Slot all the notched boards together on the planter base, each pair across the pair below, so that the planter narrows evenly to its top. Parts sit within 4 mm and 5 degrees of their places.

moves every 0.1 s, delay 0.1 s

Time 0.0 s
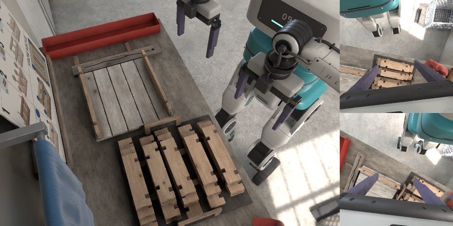C558 R521662420500600500565500424128e509582493 L562665355500600500565500424128e619611308

hold
B505500494
B518500480
B534499464
B546498452
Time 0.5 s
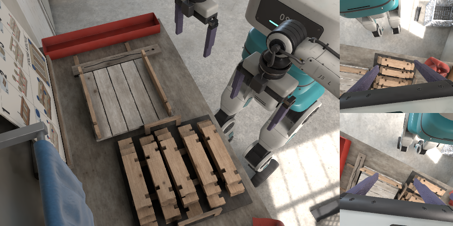C558 R517662421499600500562500422128e508582494 L556664354499600500562500422128e614611306

R497501500 L497501500 B549498448
L499500501 B544498453
B531499467
B514499485
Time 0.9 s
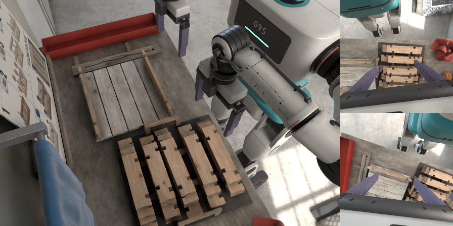C558 R499662423500600500550500414128e502582497 L528665351500600500551500414128e579611295

R503499499 L503499500
hold
R501500500
hold
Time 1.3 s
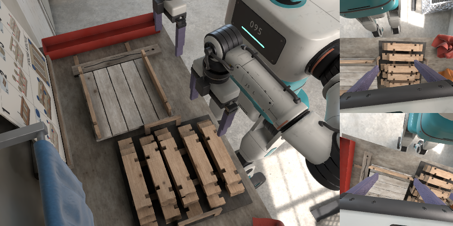C558 R499662423500600500549500413128e501582497 L527665351500600500549500413128e573611294

hold
hold
hold
R499500500
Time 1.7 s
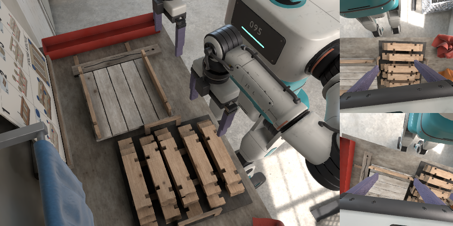C558 R499662423500600500549500413128e501582497 L526665351500600500549500413128e573611294

R498499501499501500500
R495498503499503501500
R492497504498504501500e506500508
R490496505497505501500e509500511
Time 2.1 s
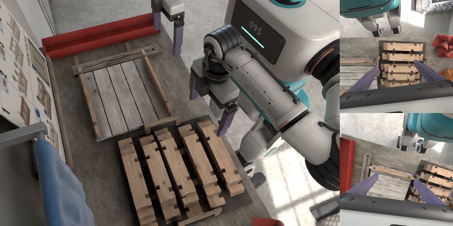C558 R497661424499600499547499412128e501582499 L526665351500600500549500413128e573611294

R488495507496507501500e510502515
R486494508495508501500e510504517
R485493509495509501500e511505519
R484493510494510501500e513507521
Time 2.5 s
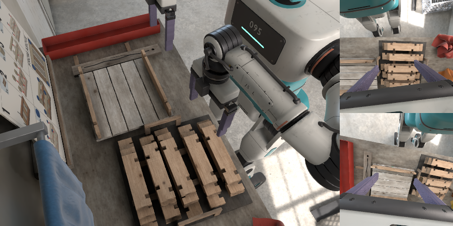C558 R492659427498600492537493407128e505583505 L526665351500600500549500413128e573611294

R483493511492510501500e514510523
R482493512491511500500e515512524
R483494512491511500500e514515523
R484495510490510500500e513519523
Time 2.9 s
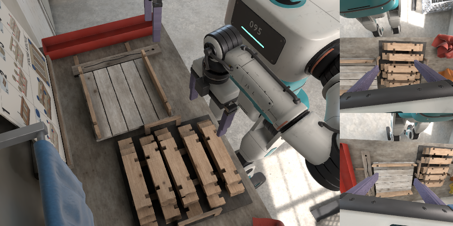C558 R484656432495598480522481404128e511588515 L526665351500600500549500413128e573611294

R485496509489510499500e512522522
R486497507488509498500e510524521
R488499504488508497500e507527519
R489500501487507497500e505530516
